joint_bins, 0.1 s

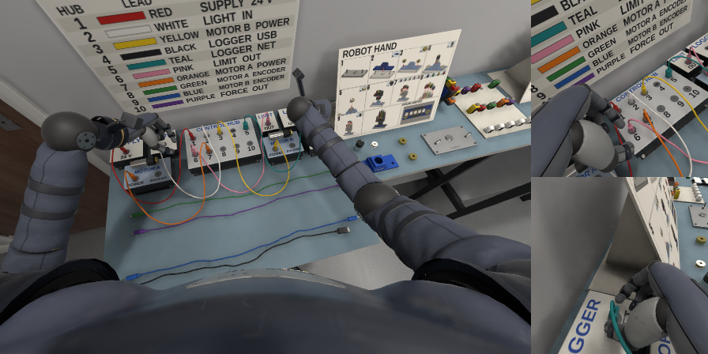R joints 35 6 -36 67 -23 -78 124, 689 -171 69, 56 12 -82, 21 -98 0, 14, tips 15 26 124, 15 68 125, 6 43 74, -10 41 63, -21 40 58. L joints 1 39 3 128 47 -80 32, 452 251 192, 0 -34 -94, -100 0 0, 11, tips 15 -28 124, 15 -64 126, 6 -43 74, -10 -40 66, -21 -39 60. Torso joints 775. Base. Head 0 63. Camera 113 0 666, 45 0 -89, 0 -100 0

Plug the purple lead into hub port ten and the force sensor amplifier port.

127 129 129 135 129 124 125 38 128 128 128 128 128 128 128 128 128 128 128 128 128 128 128 125 130 128 132 123 127 129 26 128 128 128 128 128 128 128 128 128 128 128 128 128 128 128 128 128 128 128 128 128
